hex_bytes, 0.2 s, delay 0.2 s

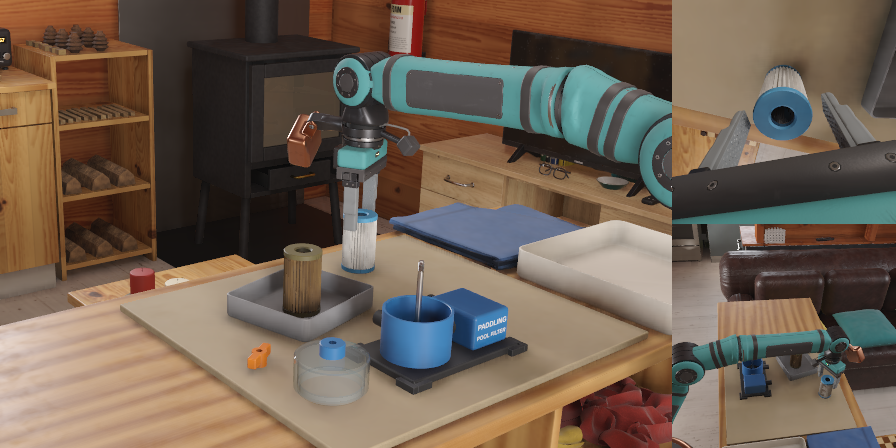R 57 480 1505, 0 100 0, -36 0 -93, 76. Camera 584, 1 31 95, 100 -4 0

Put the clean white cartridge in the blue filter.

8008008008008008004EF
